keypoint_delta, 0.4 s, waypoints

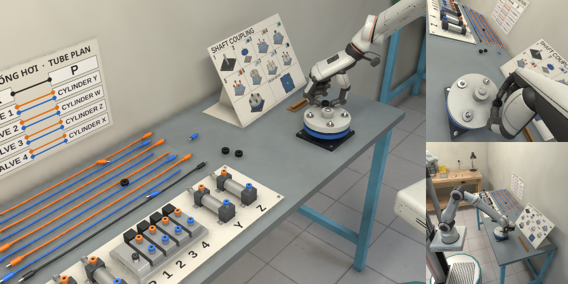R 342 801 1380, 0 100 0, -100 0 7, 14, tips 27 41 154, 25 89 156, 9 63 99, -14 59 88, -31 59 79. Base. Camera 880, -2 56 83, 100 4 0

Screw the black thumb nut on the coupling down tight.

R500499500493500501508500500t482506499i517494499m500500500r500500499l501500499 B499500500
